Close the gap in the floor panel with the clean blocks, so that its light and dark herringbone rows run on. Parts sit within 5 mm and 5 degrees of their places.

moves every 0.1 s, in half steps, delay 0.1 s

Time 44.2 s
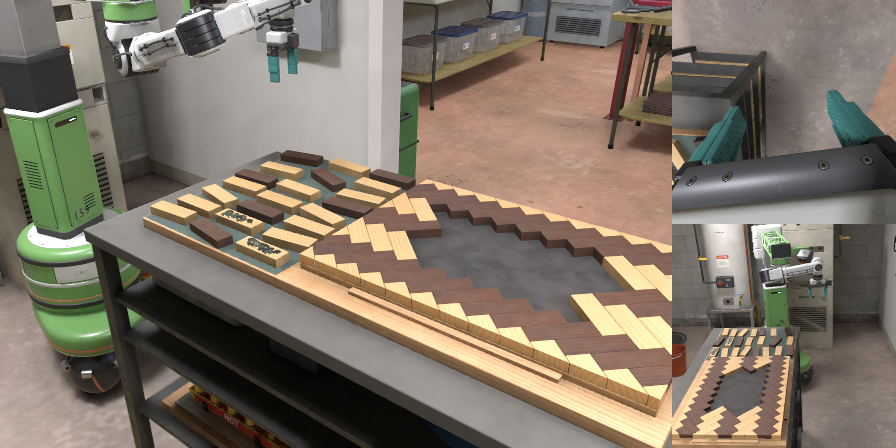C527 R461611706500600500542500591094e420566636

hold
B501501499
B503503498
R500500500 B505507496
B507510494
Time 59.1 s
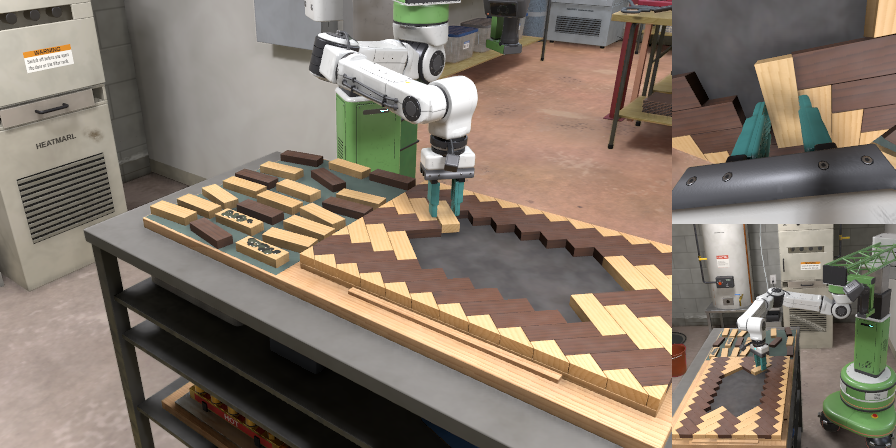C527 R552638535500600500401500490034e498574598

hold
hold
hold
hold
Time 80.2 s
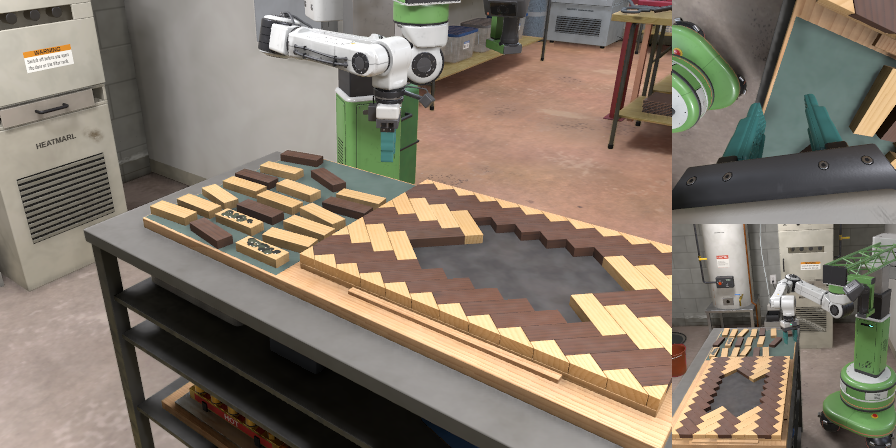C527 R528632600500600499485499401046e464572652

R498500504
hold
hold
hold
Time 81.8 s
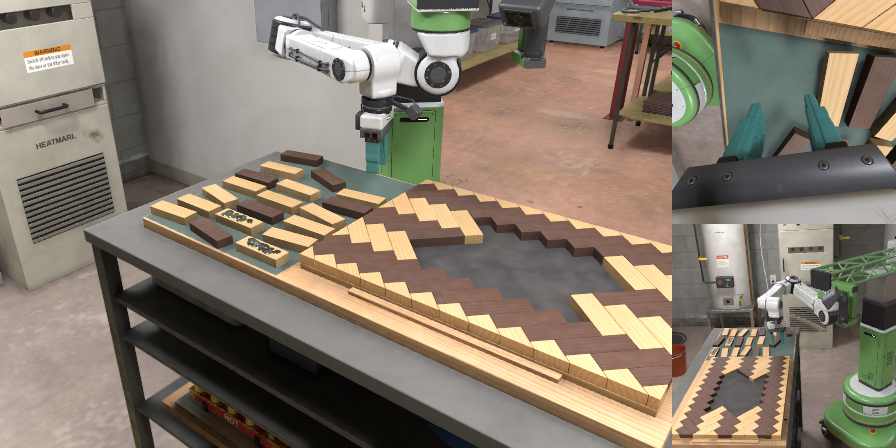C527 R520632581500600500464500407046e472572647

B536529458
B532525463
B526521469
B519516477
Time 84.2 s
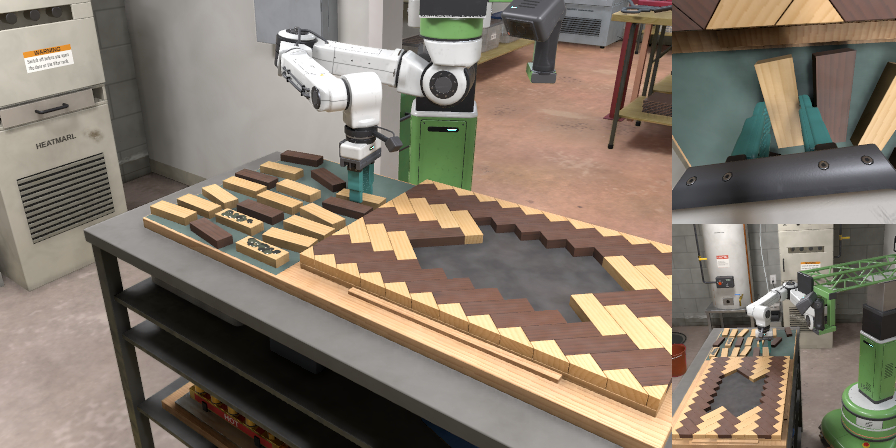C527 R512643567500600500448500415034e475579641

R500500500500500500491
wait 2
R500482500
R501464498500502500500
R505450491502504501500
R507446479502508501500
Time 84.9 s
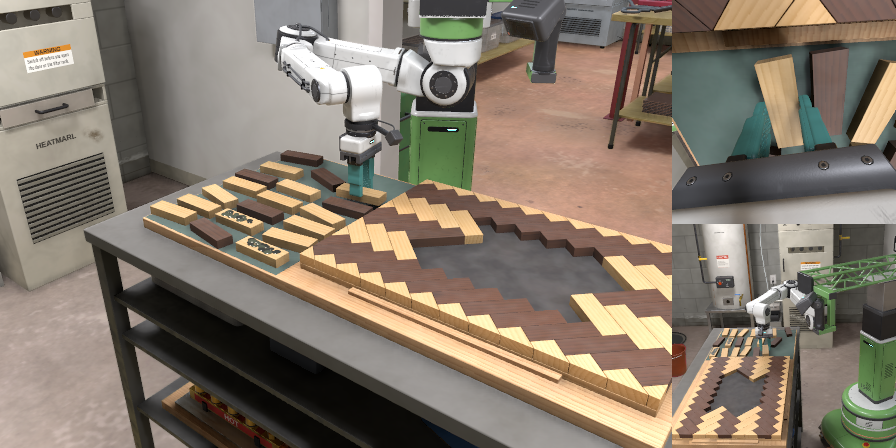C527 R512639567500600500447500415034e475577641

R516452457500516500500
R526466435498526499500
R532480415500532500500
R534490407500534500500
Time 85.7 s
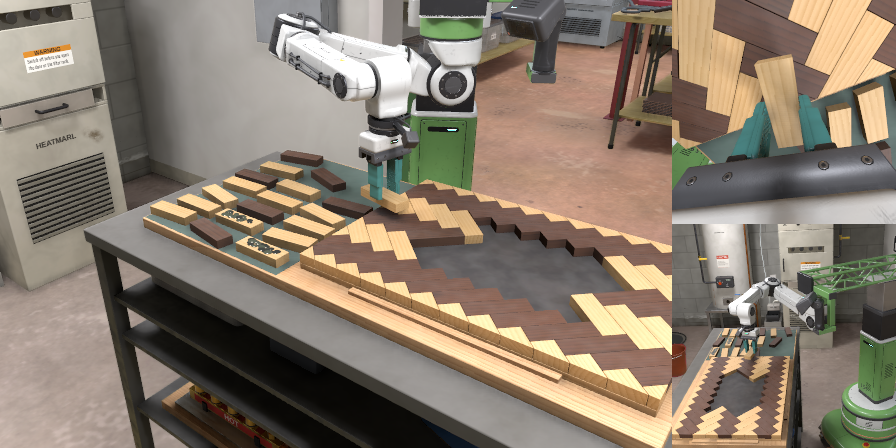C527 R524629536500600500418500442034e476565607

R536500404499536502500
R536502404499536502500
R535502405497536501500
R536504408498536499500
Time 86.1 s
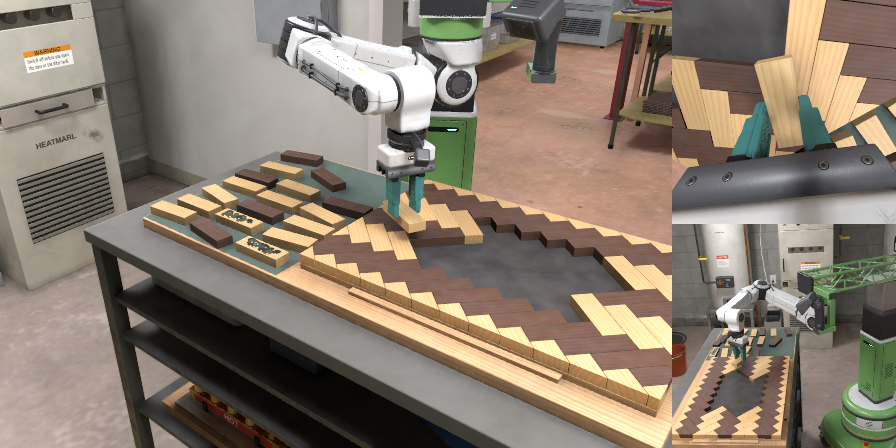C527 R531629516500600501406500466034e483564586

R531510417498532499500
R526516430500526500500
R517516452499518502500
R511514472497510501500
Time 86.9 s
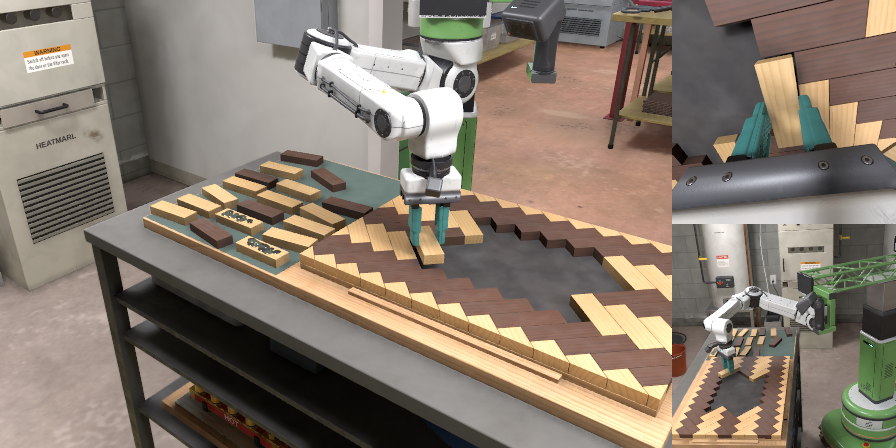C527 R539634498500600500400500490034e493566566

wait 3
R499498502
hold
hold
R500498500
hold
hold
R500504500
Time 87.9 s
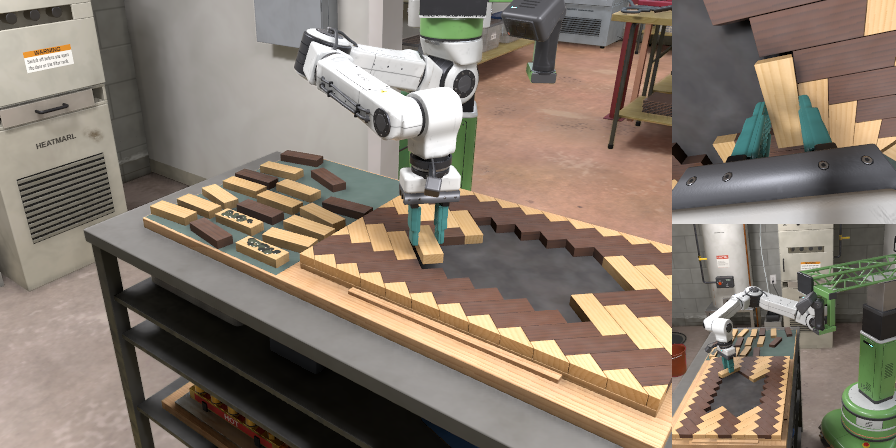C527 R538633498500600500400500490034e493566566

R499508497
R499512497498500499500
R500512500
R499514502
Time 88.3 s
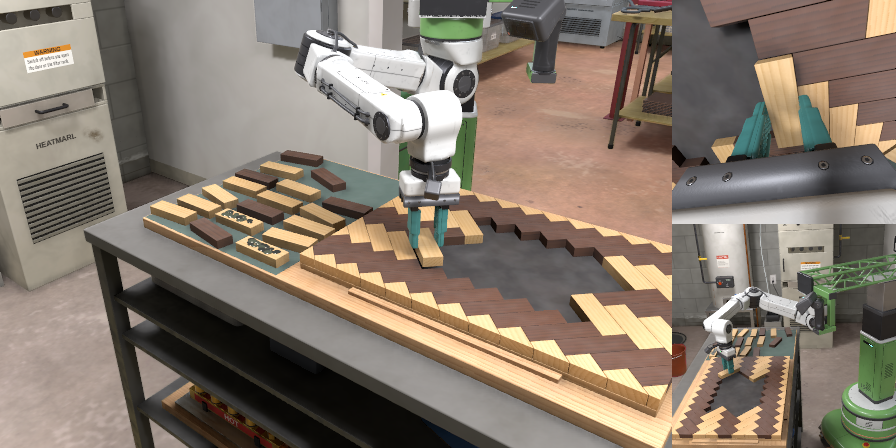C527 R538635497500600500400500490034e493567566

R500514500
R498512499
R497508501
R497504501
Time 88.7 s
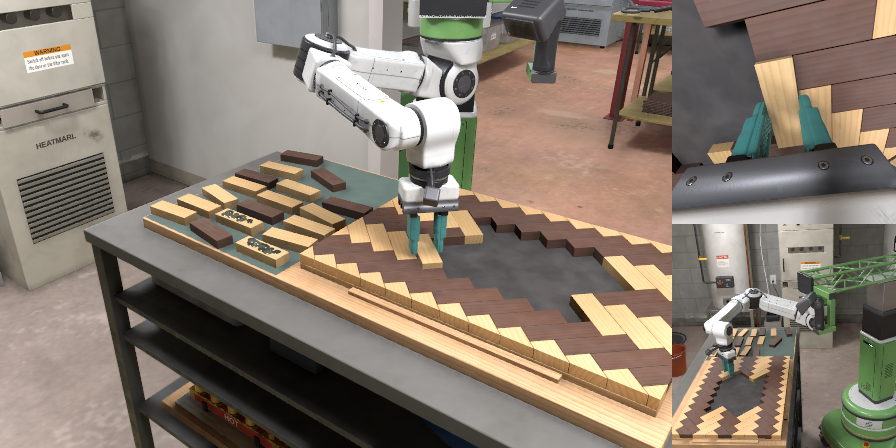C527 R538638497500600499400500490034e492569566

R499504502500500500512
hold
hold
hold
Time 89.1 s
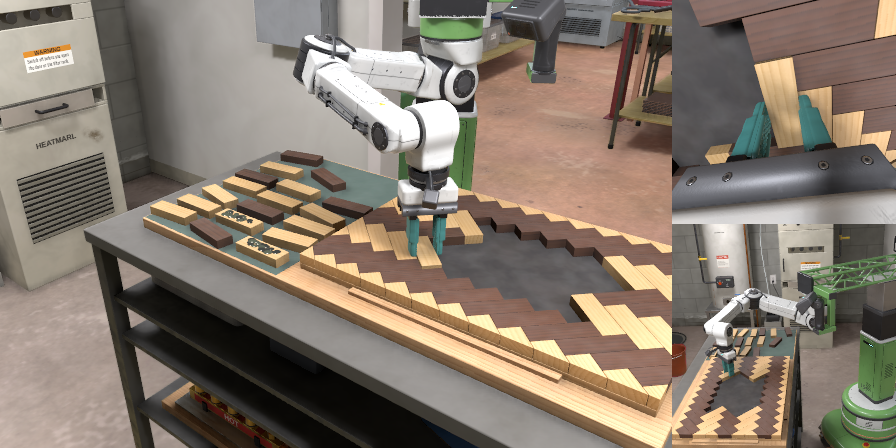C527 R538639497500600499400500490034e492569566

hold
hold
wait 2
R495486509500496500500
R489474521500490500500
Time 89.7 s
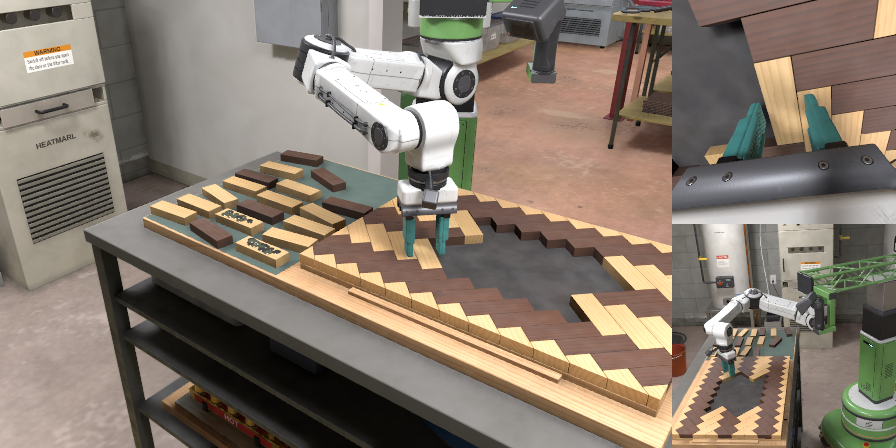C527 R538639498500600499400500490046e492569566

R475470543500482500500
R464474562500472500500
R455482580500466500500
R452488590502462501500
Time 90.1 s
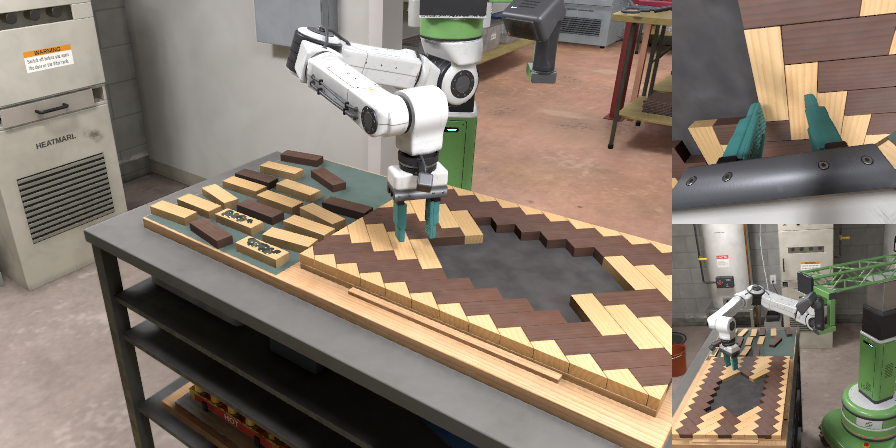C527 R533634506500600499402500478046e487566575

R447492594502460501500
R447494594500460500500
R446500596500460500500
R449502595502460501500
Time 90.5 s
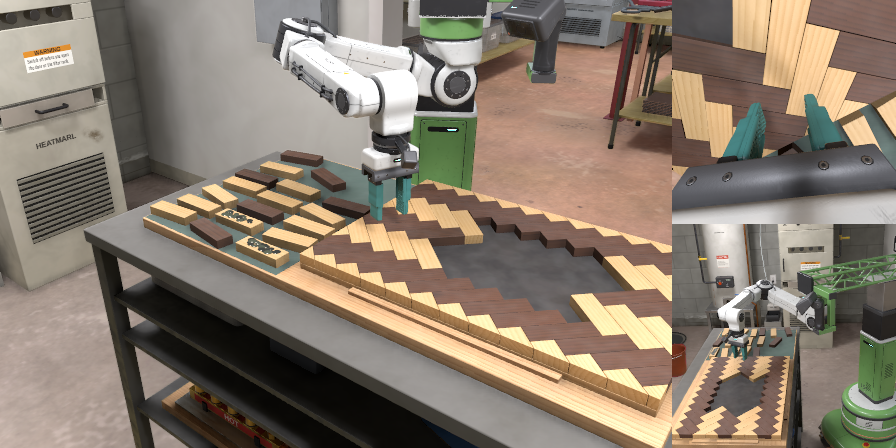C527 R522632524500600499413499452046e479565595

R449504595503460499500
R448508592503460499500
R452514585502464501500
R460518574502468501500
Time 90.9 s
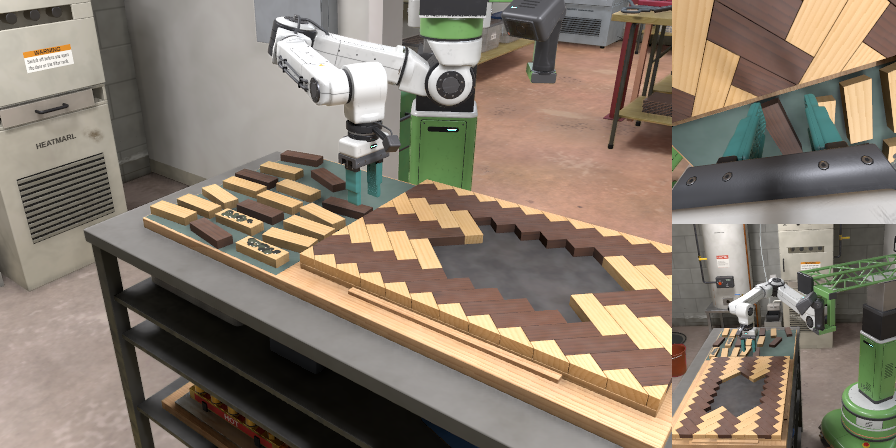C527 R511633544500600500430500428046e474568618

R471518555500478500500
R481516535500486500500
R491510518
hold
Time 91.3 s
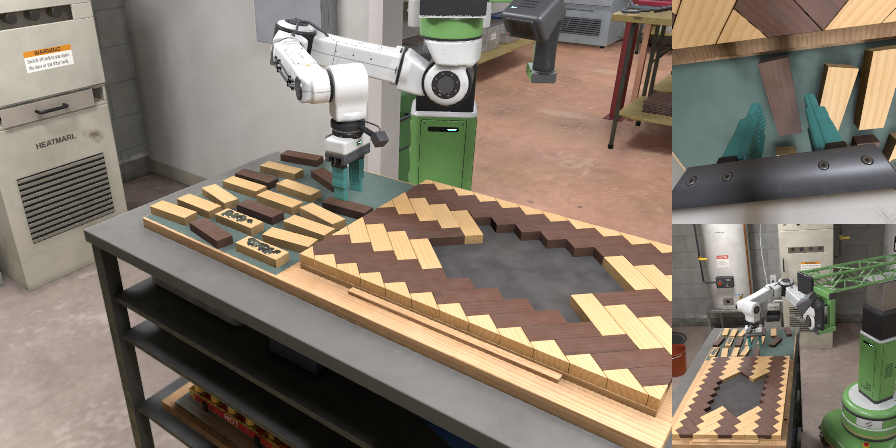C527 R504636556500600499444499417046e474572633

hold
hold
R500498500500498500500
R500502500
R499516497
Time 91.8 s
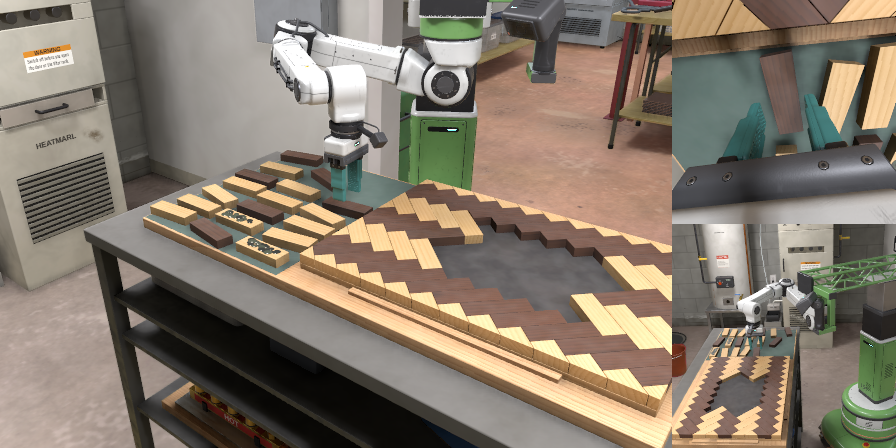C527 R504637557500600500445500417046e474573634

R499530497
R499530497
R500520500
R500510500
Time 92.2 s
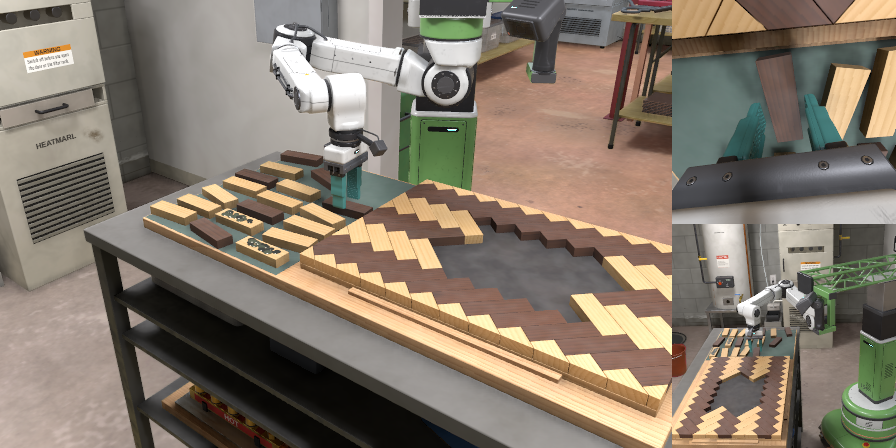C527 R504642556500600500445500417046e474575633

hold
hold
R500500500500500500480
hold
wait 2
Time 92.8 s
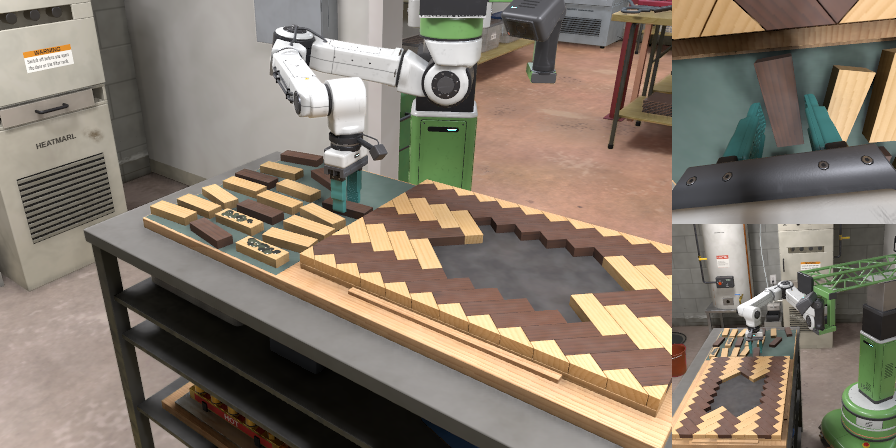C527 R504643556500600500445500417046e474576633

hold
hold
hold
R500500500500500500491
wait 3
R502482501
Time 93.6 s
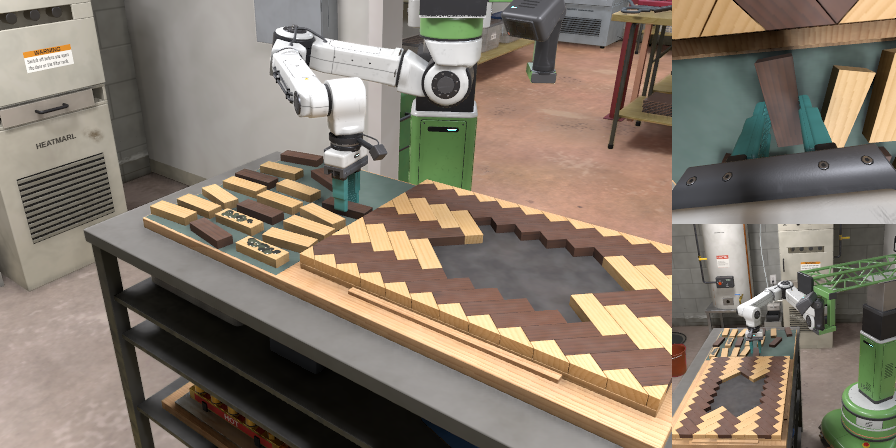C527 R504643556500600500445500417034e474576633

R503466499
R508452493500496500500
R518448483500492500500
R538452464500486500500
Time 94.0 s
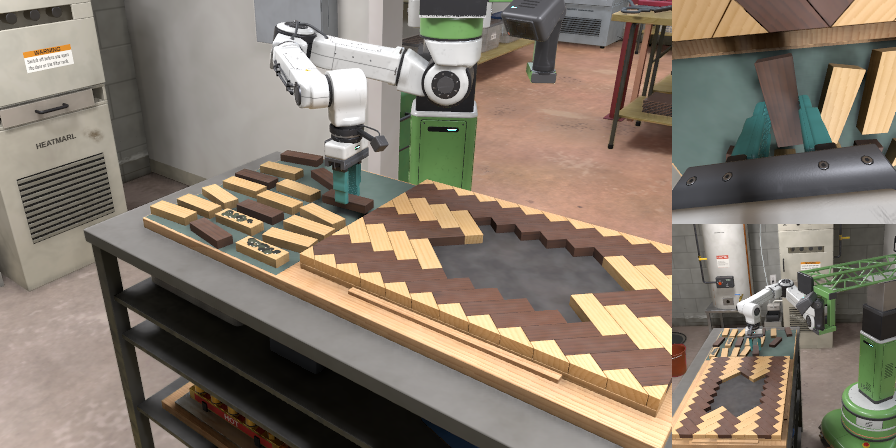C527 R505637556500600500446500416034e474573633

R557466444500478500500
R571482431502472501500
R578490426500470500500
R583496422500468500500
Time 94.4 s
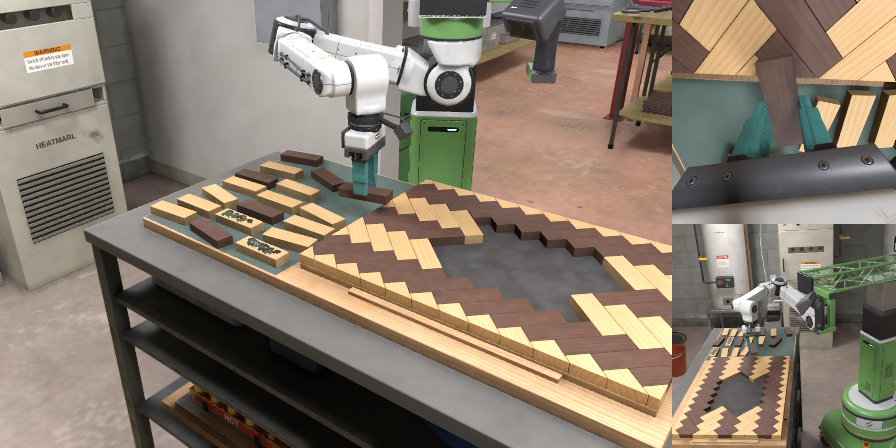C527 R515630546500600500458500409034e475568617

R583498422498468499500
R583500422498468499500
R582500424498470499500
R583502422500468500500
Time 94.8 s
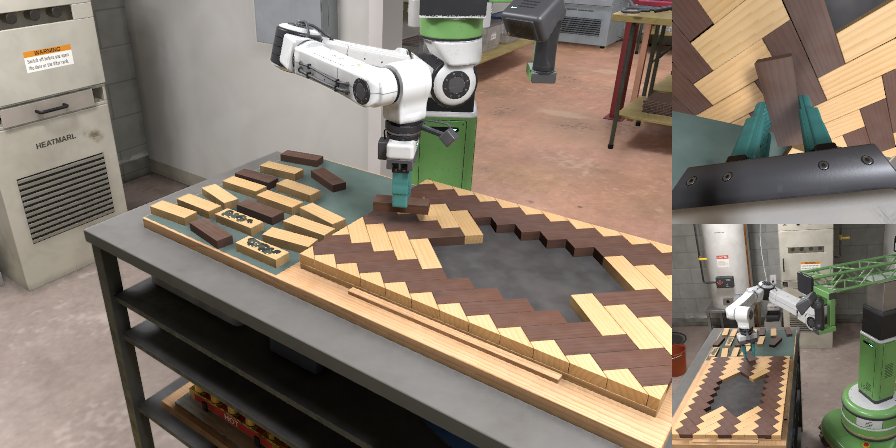C527 R532630530500600500480500402034e479568592

R579504424500468500500
R571510431500472500500
R560514444498478499500
R541516461498484499500
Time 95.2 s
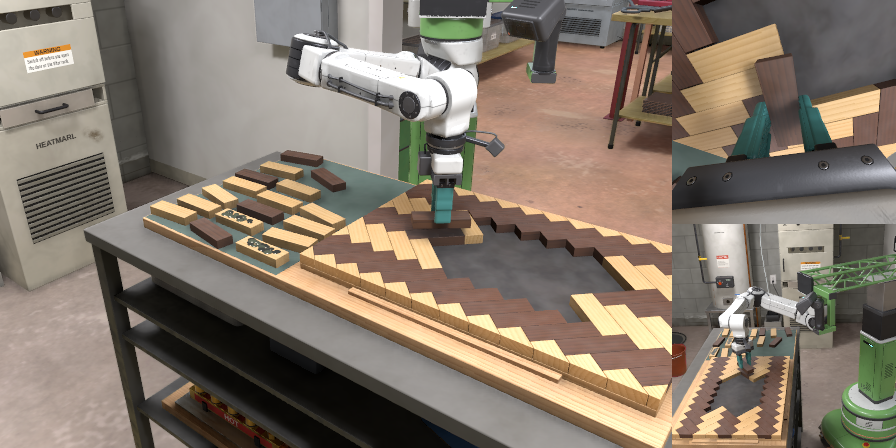C527 R549631514500600501502501400034e489570570

R524514477498490499500
R510510490
hold
hold
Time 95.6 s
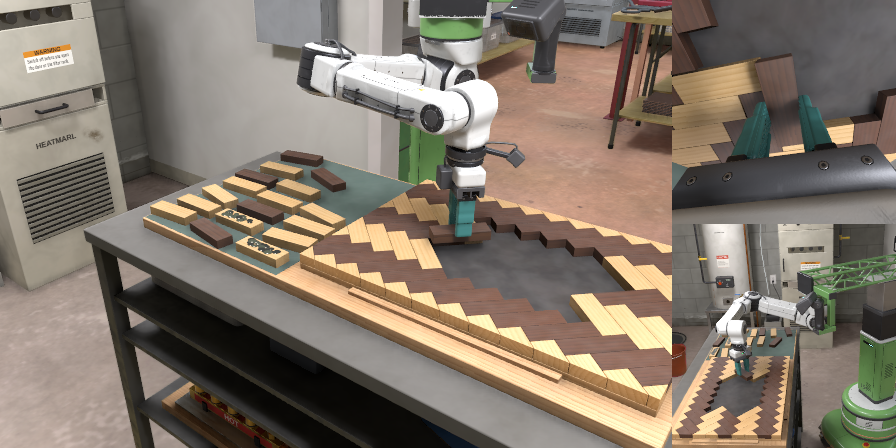C527 R555634508500600500510500401034e493572563

hold
R500502500
R500508500
R500514500
R499516502
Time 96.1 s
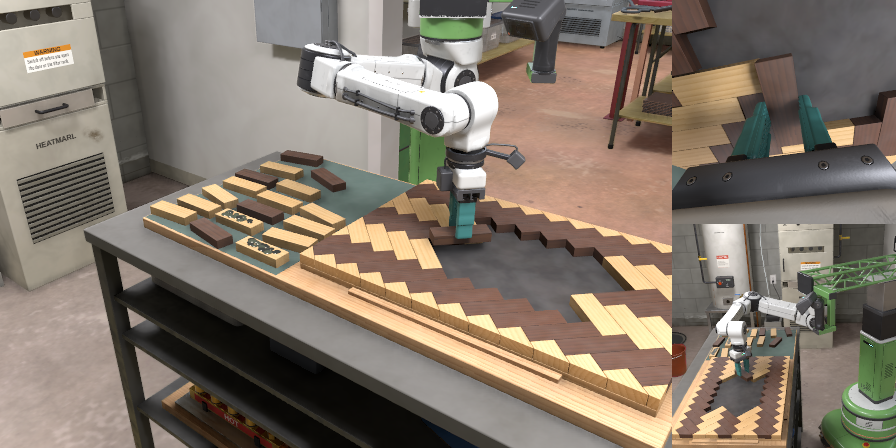C527 R555635508500600500510500401034e493572563

R496516503
R496514503
hold
R499504502500500500512
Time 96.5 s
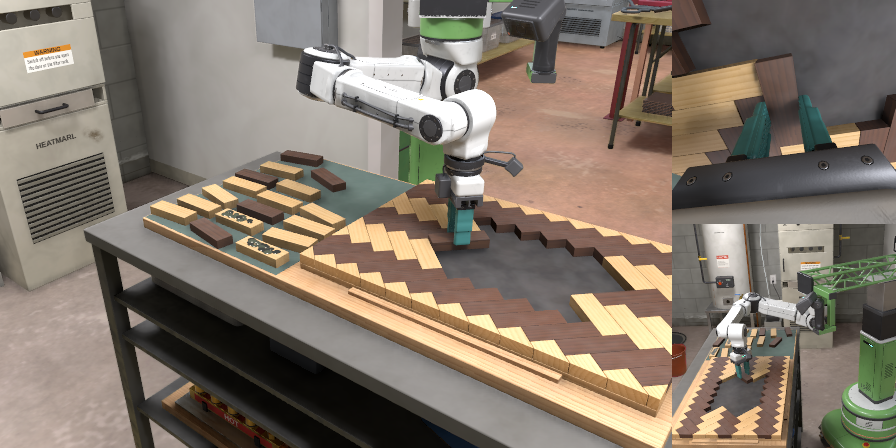C527 R555638509500600500510500401034e493574563

hold
hold
hold
hold
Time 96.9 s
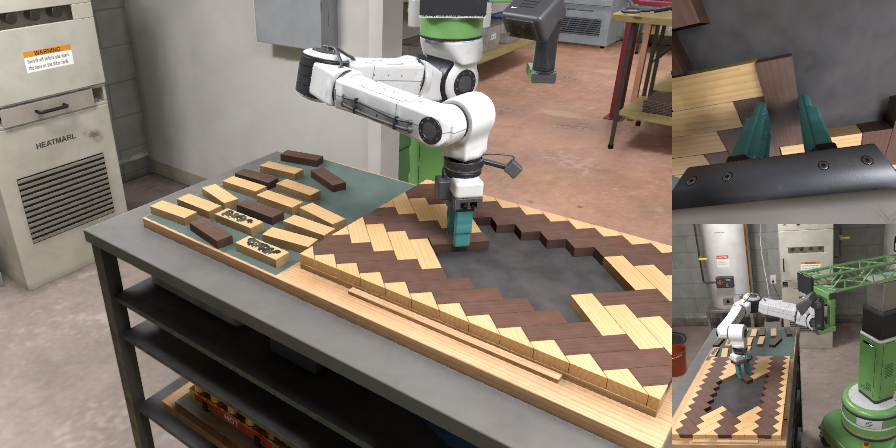C527 R554639509500600500510500401034e493575563

hold
hold
hold
R489486503500504500500
R475474509500508500495
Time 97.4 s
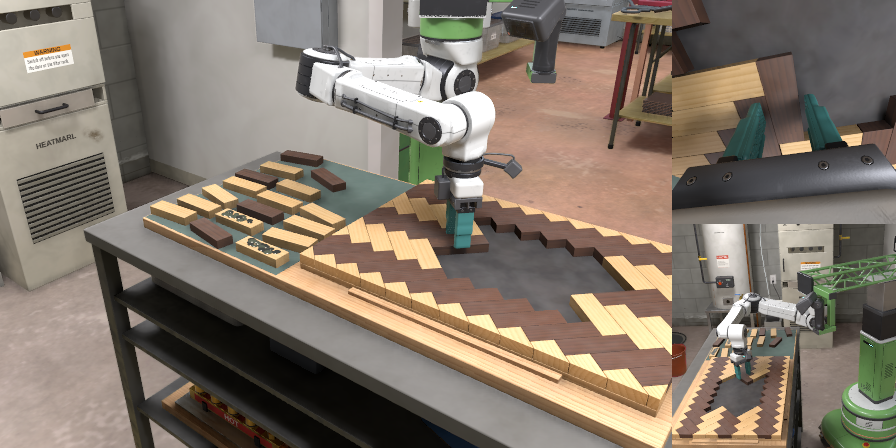C527 R554639509500600500510500401046e493575563

R449470518500516500500
R427476526500522500500
R406480536500530500500
R396486542502534501500
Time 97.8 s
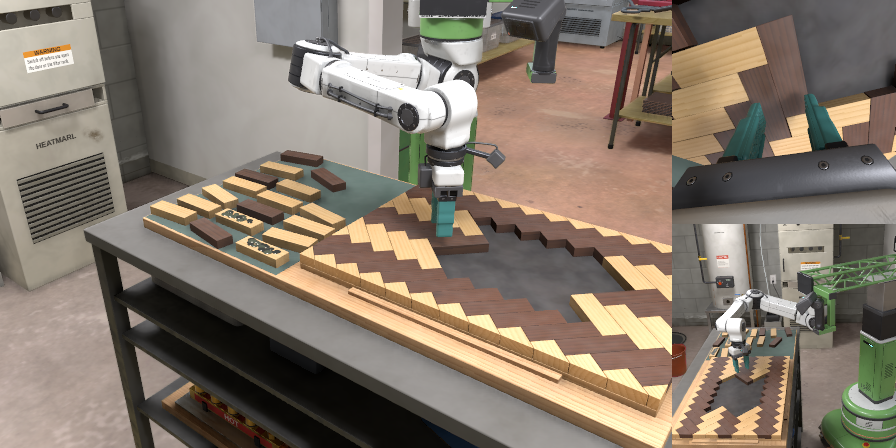C527 R545634512500600500500500400046e488572572

R390492541502534501500
R390496541500534500500
R390498541500534500500
R390502541500534500500
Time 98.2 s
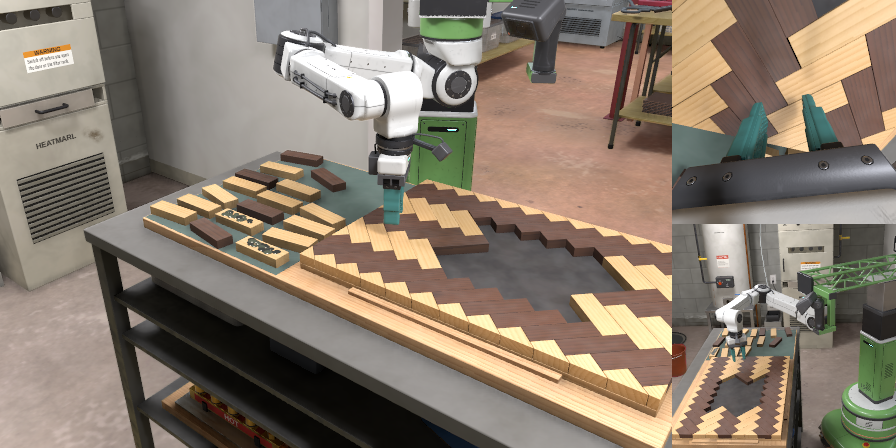C527 R523632520500600500476500403041e479570590

R390506541502536501500
R391510542502534501500
R400514537500532500500
R415518532499528502500
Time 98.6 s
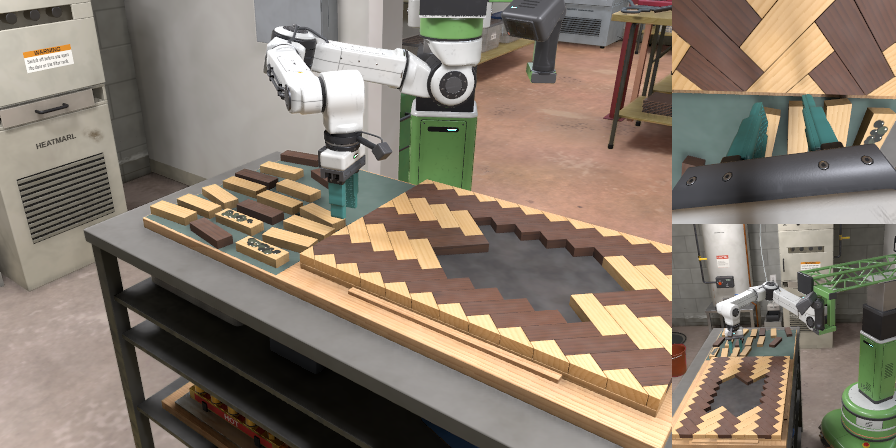C527 R499633528500600500452501412041e475571607

R438518523499520502500
R458516514500512500500
R480510507
hold
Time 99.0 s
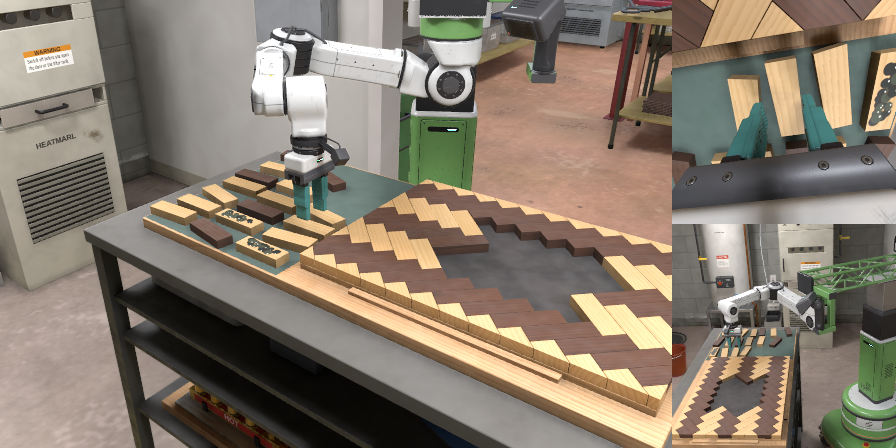C527 R485636533501600500439500421041e473574615

hold
R500500500
hold
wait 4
R501512498501502503500
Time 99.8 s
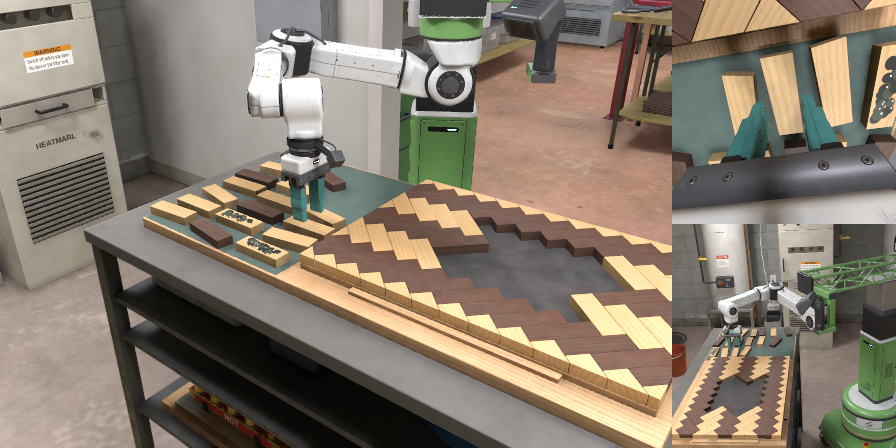C527 R485637534500600500439500421041e473574615

R501524498
R501528498
R500524500
R500514500
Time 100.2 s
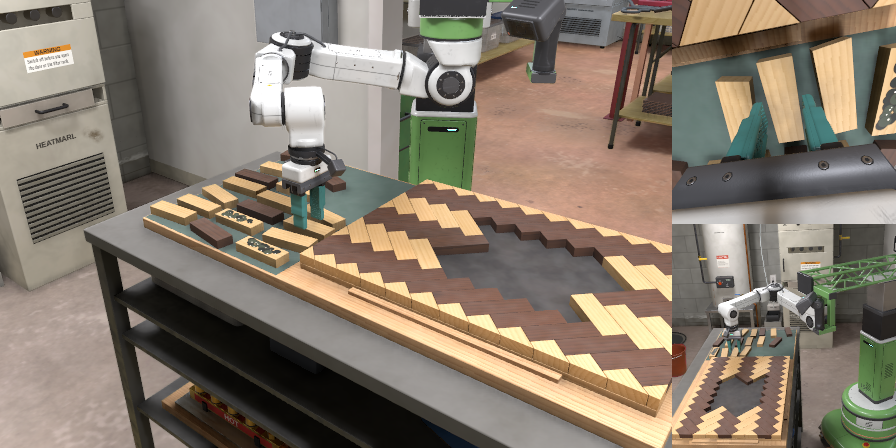C527 R485642533499600500438500421041e473576615

R500506500
hold
R500500500500500500485
hold
hold
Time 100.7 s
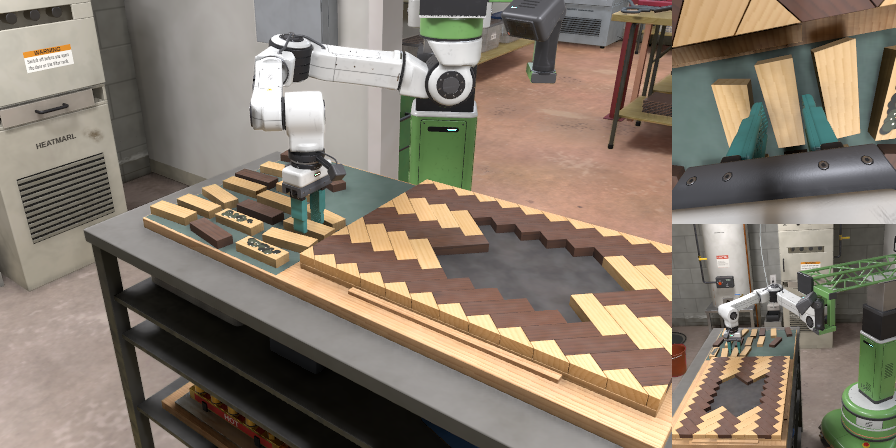C527 R485643533499600500438500421041e473577615

hold
hold
hold
hold
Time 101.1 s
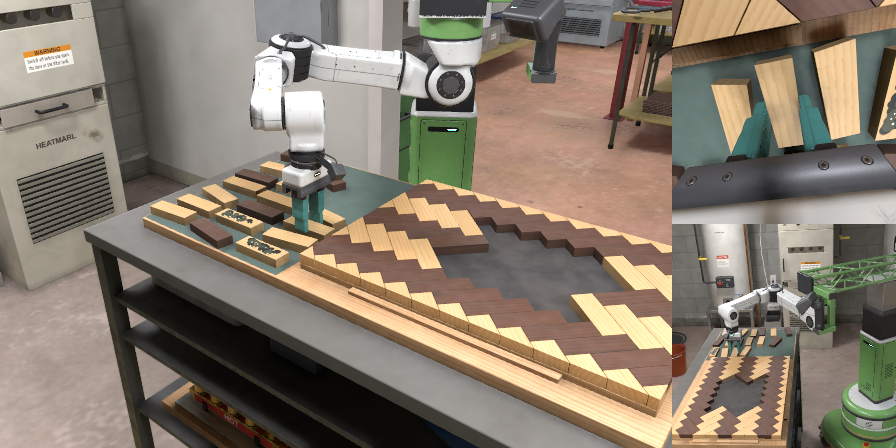C527 R485643533499600500438500421034e473577615

R500500500500500500491
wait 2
R500484500
R503466499
R510450494500502500500
R518446487500508500500
R540454472500516500500
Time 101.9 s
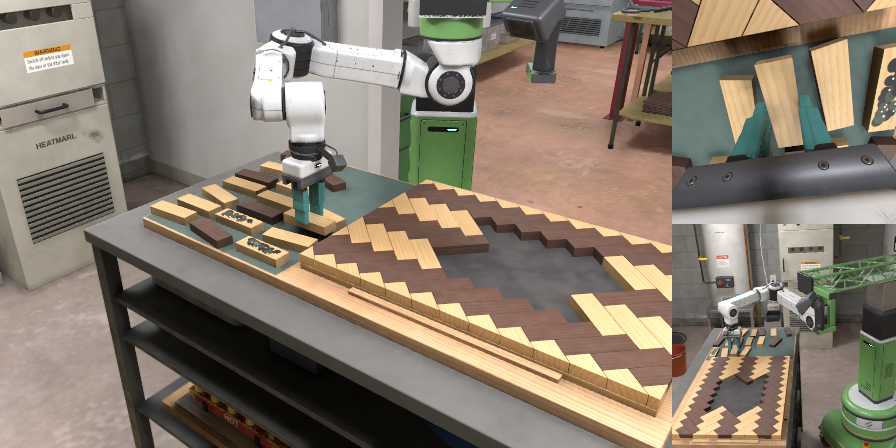C527 R485637533499600500438500422034e473574614

R561466458500522500500
R579482447500526500500
R584490441498530499500
R587496440498532499500
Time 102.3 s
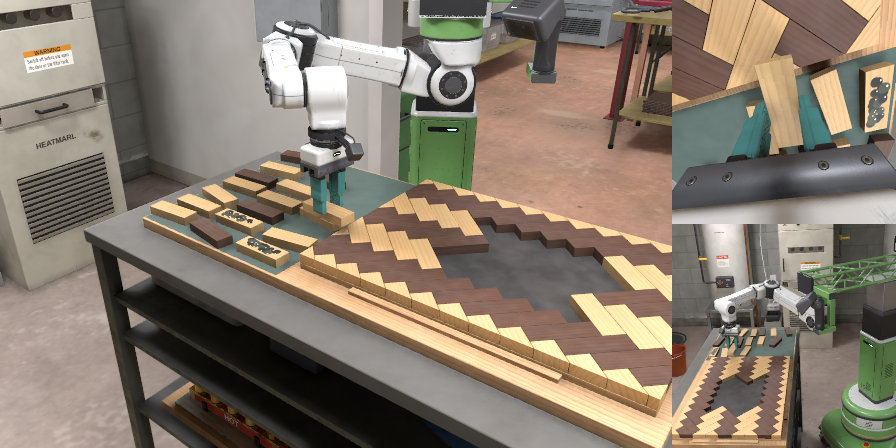C527 R497630525499600500427500432034e476569604

R587496440500532500500
R589496441500532500500
R589498439498532499500
R588500438498532499500
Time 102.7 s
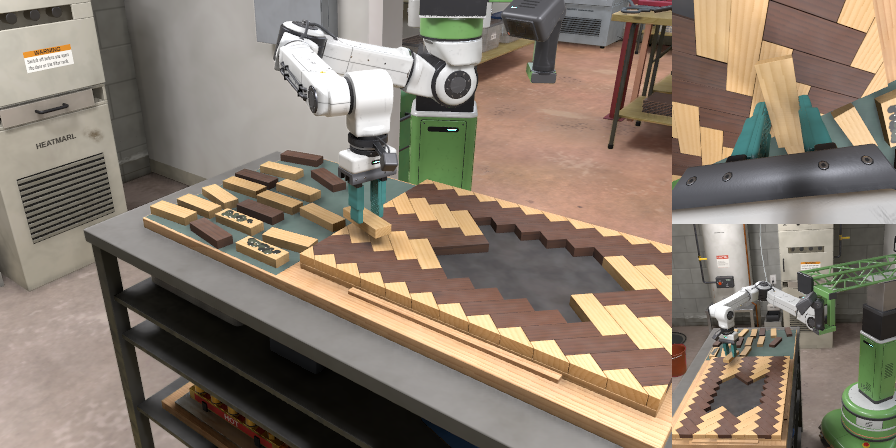C527 R515629512499600500413500450034e481566587

R588502438500532500500
R587504440500532500500
R586504442500530500500
R576508448498528499500
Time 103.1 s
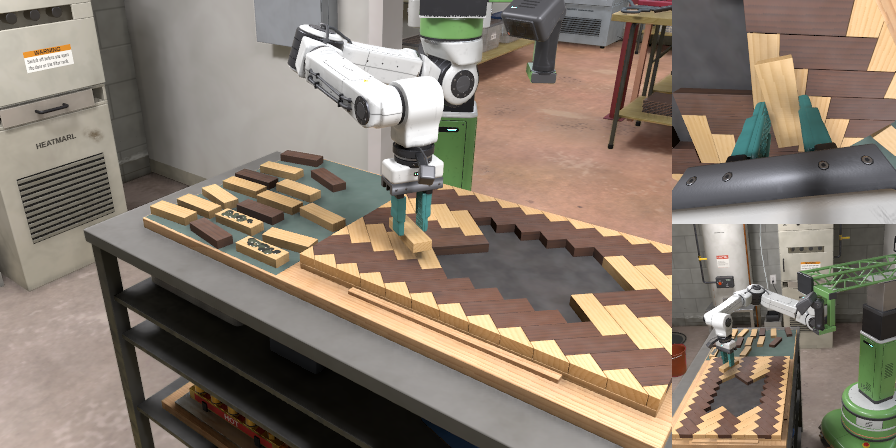C527 R534630500500600500404500471034e491565570

R564514457498524499500
R543518471500516500500
R528516481500510500500
R514508491
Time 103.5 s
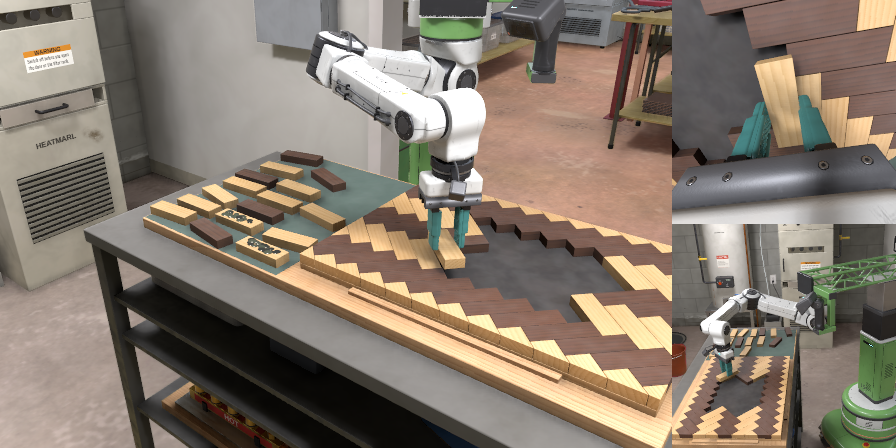C527 R547633491500600500401500488034e500567558

hold
hold
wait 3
R497500501
hold
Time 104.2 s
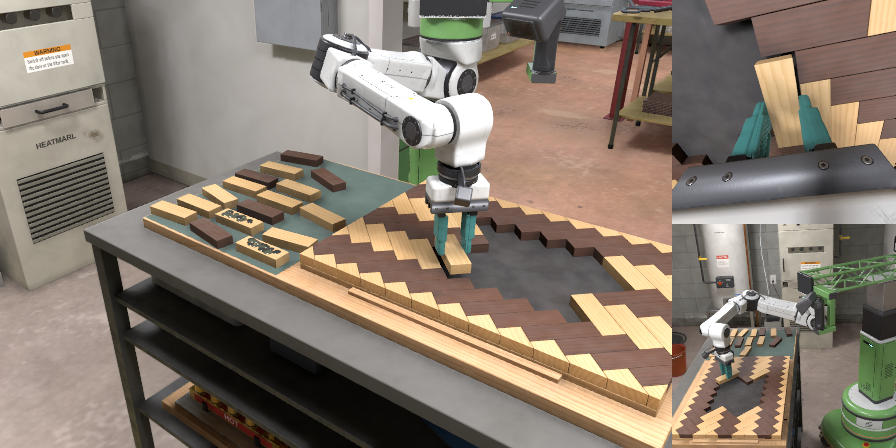C527 R549634490500600500401500490034e501567557

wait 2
R500502500
R500508500
R498514499
R498516499
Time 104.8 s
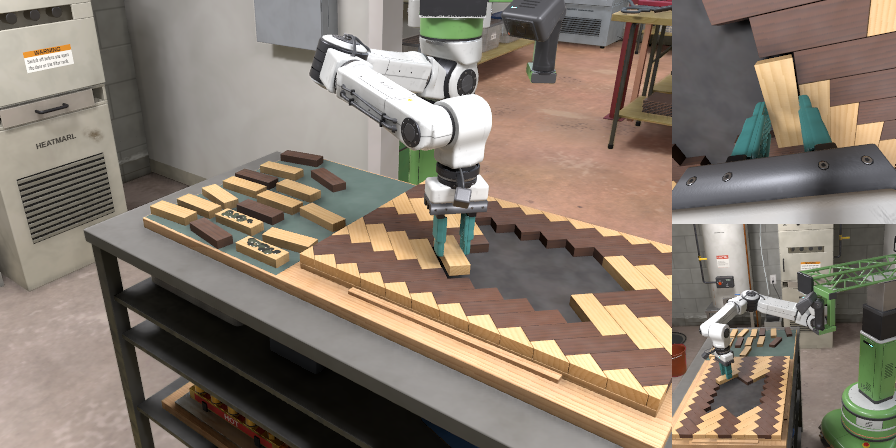C527 R548635490500600500401500490034e501568557

R497516501
R497512501
R498508499
R500504500500500500512
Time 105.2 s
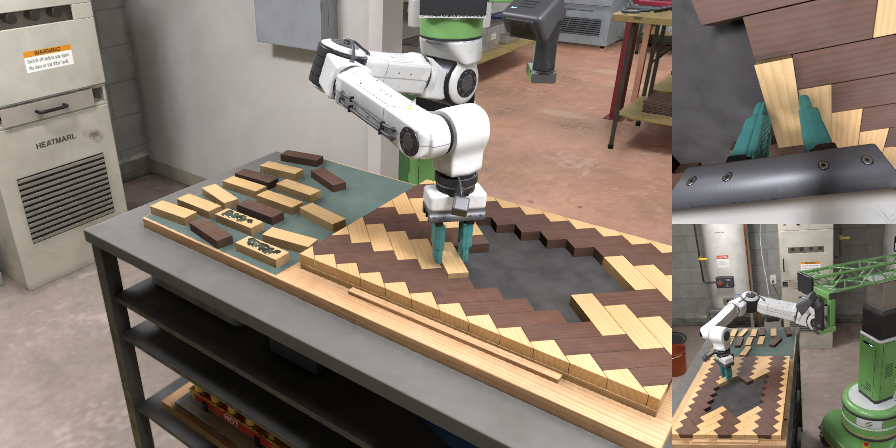C527 R548638490500600500401500490034e500570556

hold
hold
hold
hold
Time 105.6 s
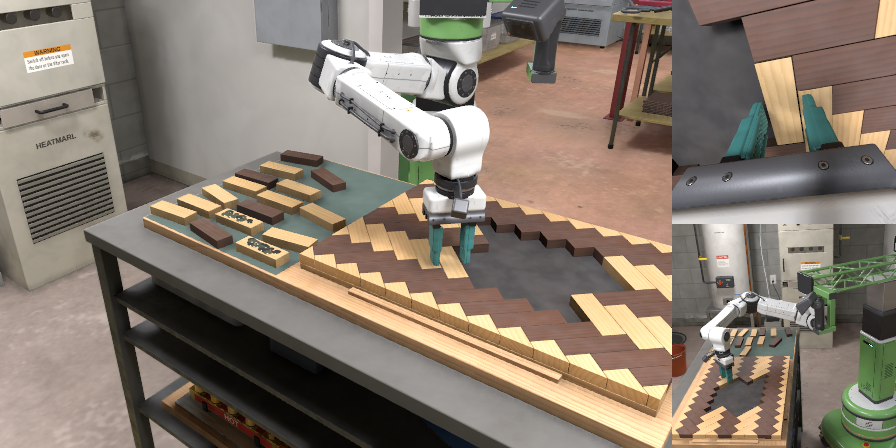C527 R548639490500600500401500490046e500570556

R500500500
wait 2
R494486508500498500500
R483474518500494500500
R464468537500490500500
R448474554500484500500
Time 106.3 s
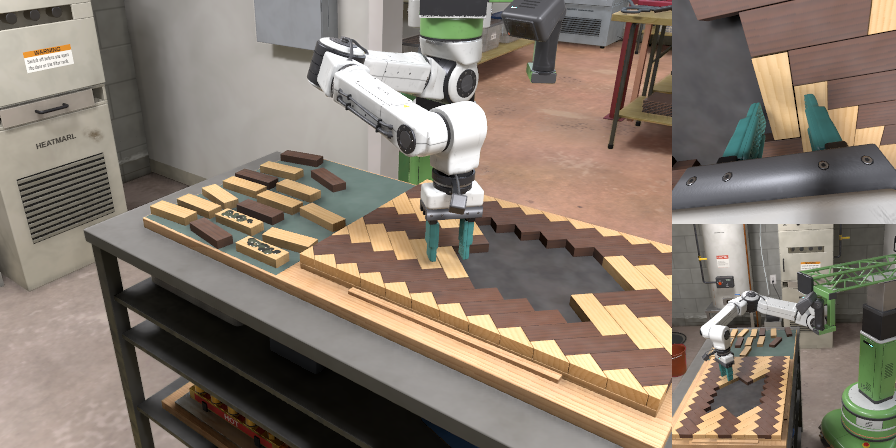C527 R546636491500600500401500488046e499569558

R435482567500480500500
R428488575500476500500
R423490579500476500500
R423492579500476500500
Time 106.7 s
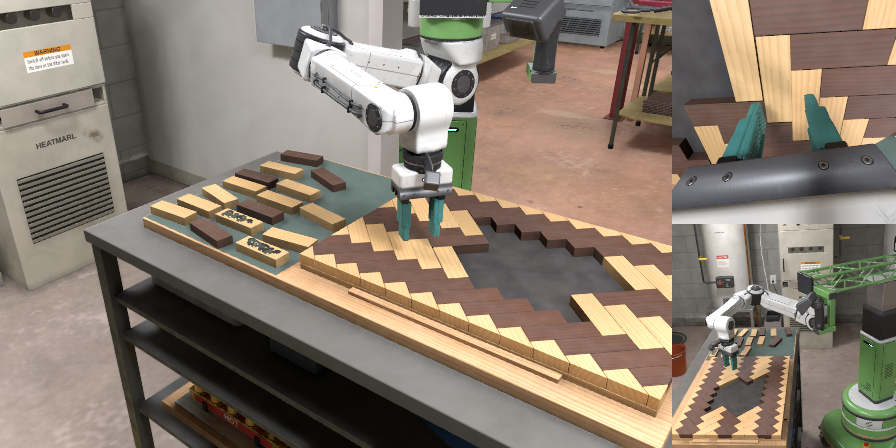C527 R533632504500600500403500475046e489566573

R423496579502476501500
R423500579502476501500
R423502579501476498500
R423504579501476498500
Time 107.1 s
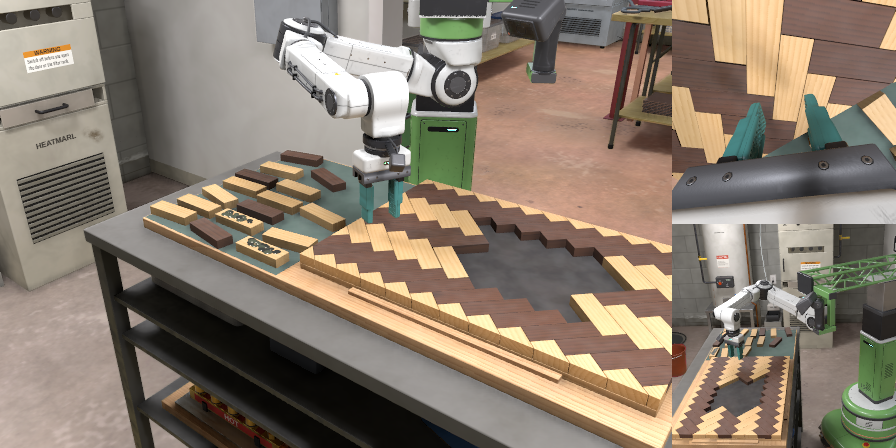C527 R517631520499600500409499458046e479565593

R424506577500476500500
R427510577502476501500
R432514572502478501500
R439518563500482500500
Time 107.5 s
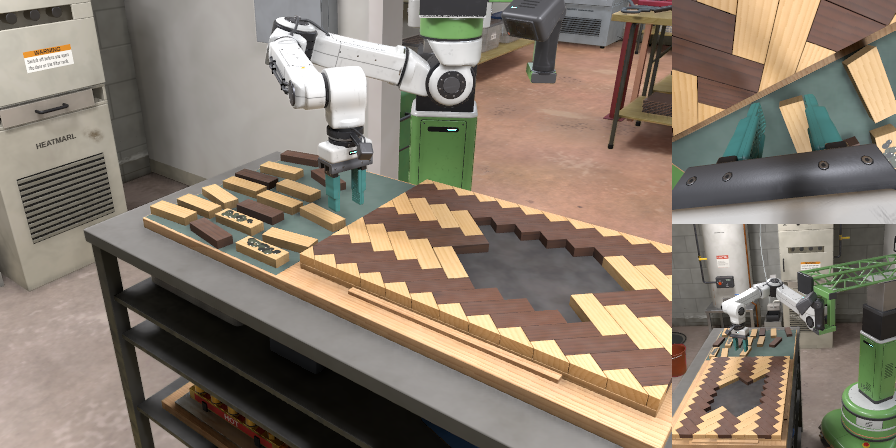C527 R501633536500600500418500443046e475568614

R455518546500486500500
R473516529500492500500
R488510514502496501500
hold
